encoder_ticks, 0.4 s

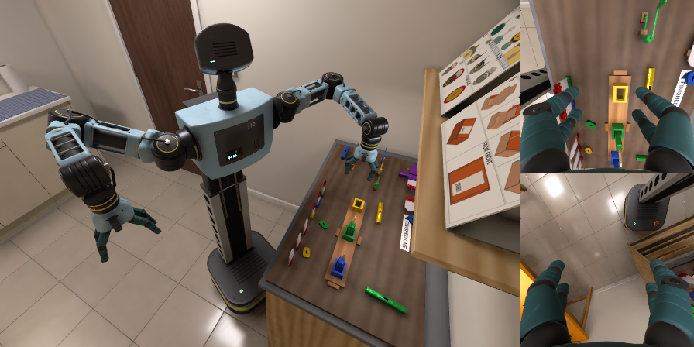R joints 63 135 -48 135 -61 92 97, 224 -430 1196, 0 0 -100, 0 100 0, 112, tips 19 -66 131, 19 66 131, -19 66 131, -19 -66 131. L joints 68 99 -76 120 -90 82 46, 349 424 1042, -1 -1 -100, 91 42 -1, 75, tips 19 46 131, 19 -46 131, -19 -45 131, -19 45 131. Torso joints 808. Base. Camera 725 -353 1725, -62 43 -66, 60 80 -3
2769,3582,1501,3583,1351,3094,3157,112,19,-66,131,19,66,131,-19,66,131,-19,-66,131,2819,3169,1185,3410,1021,2979,2574,75,19,46,131,19,-46,131,-19,-45,131,-19,45,131,808,0,0,2048

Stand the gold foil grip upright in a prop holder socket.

2770,3582,1502,3584,1351,3094,3158,112,19,-66,131,19,66,131,-19,66,131,-19,-66,131,2838,3359,1102,3362,1060,2918,2334,76,19,46,131,19,-46,131,-19,-46,131,-19,45,131,808,0,0,2048
